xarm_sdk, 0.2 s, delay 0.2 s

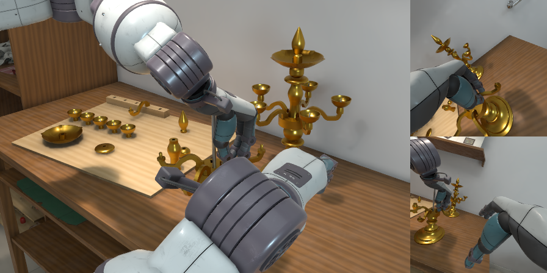R 603 -498 277, 29 43 -86, 88 23 41, 119, tips 21 -14 152, 30 130 154, 6 130 155. L 701 -219 215, 2 9 -100, -96 -28 -4, 3, tips 22 -46 153, 34 -69 155, 9 -70 155. Base. Camera 236 -939 664, 44 79 -42, 86 -50 -3
right.set_servo_cartesian([602.6, -497.6, 277.2, 154.3, -18.2, 113.3])
right.set_gripper_position(850)
right.move_thumb(21.3, -13.6, 151.9)
right.move_index(29.9, 129.6, 153.6)
right.move_middle(5.7, 130.3, 154.5)
left.set_servo_cartesian([701.4, -218.9, 214.8, -177.6, 4.8, -73.6])
left.set_gripper_position(20)
left.move_thumb(21.5, -46.1, 153.2)
left.move_index(34.1, -68.5, 155.0)
left.move_middle(8.9, -70.1, 154.9)
base.move(0.0, 0.0, 0.0)

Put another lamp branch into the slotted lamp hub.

right.set_servo_cartesian([602.6, -497.5, 277.3, 154.3, -18.2, 113.3])
right.move_thumb(21.2, -13.5, 151.9)
right.move_index(30.0, 129.5, 153.6)
left.set_servo_cartesian([702.2, -218.8, 204.6, -177.6, 4.7, -73.6])
left.set_gripper_position(0)
left.move_thumb(23.7, -61.6, 148.2)
left.move_index(31.3, -59.0, 151.1)
left.move_middle(8.7, -63.7, 152.2)
base.move(0.0, -0.1, 0.0)
